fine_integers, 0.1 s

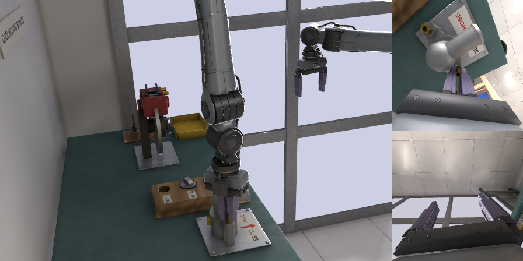R 391 30 180, 0 0 -100, 0 100 0, 94. L -76 604 97, 0 0 -100, -79 -61 0, 12. Base. Camera -894 980 715, 86 -32 -40, -38 -92 -7
39149,3043,18043,0,31414,-1,9400,-7557,60433,9668,28170,-13816,25,1231,0,0,0

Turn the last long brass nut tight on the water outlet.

39109,3046,18034,0,31417,0,9400,-7624,60508,9669,27534,-15042,20,2731,2,2,3
